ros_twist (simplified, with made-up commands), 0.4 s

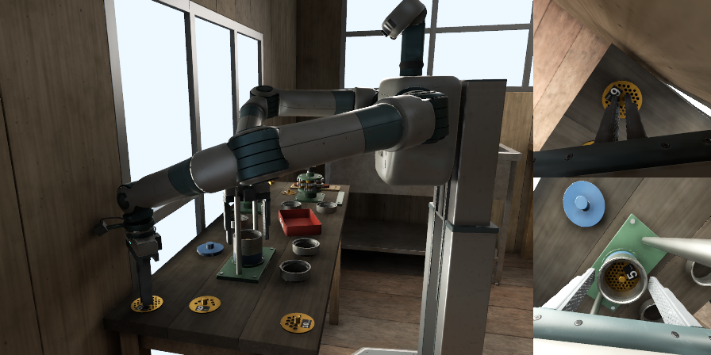R 516 128 887, -1 0 -100, -92 -38 1, 100. L 728 373 818, 0 0 -100, 61 -79 0, 11. Base. Camera 324 1200 1323, 12 -97 -23, -99 -12 -1

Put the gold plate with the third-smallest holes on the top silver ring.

right_twist: {linear: {x: -0.010, y: -0.008, z: 0.097}, angular: {x: 0.00, y: 0.00, z: 0.00}}
right_gripper: {position: 0.100}
left_twist: {linear: {x: -0.025, y: -0.054, z: 0.063}, angular: {x: 0.00, y: 0.00, z: 0.00}}
left_gripper: {position: 0.000}
cmd_vel: {linear: {x: 0.000, y: 0.000}, angular: {z: 0.000}}
